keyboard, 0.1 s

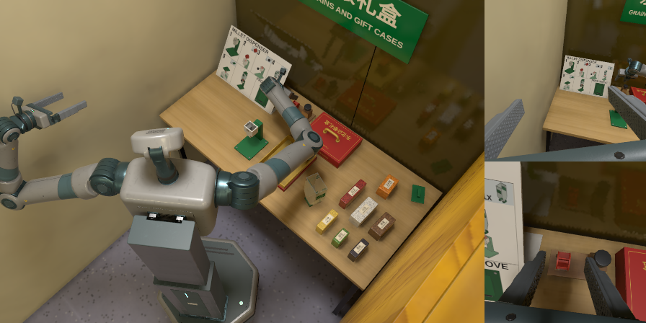R 167 1681 1344, 42 79 45, 73 -1 -68, 59. L -690 1225 979, 55 37 75, 83 -24 -50, 128. Base. Camera 1848, -4 87 50, 100 4 0

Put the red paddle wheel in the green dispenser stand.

R> f10
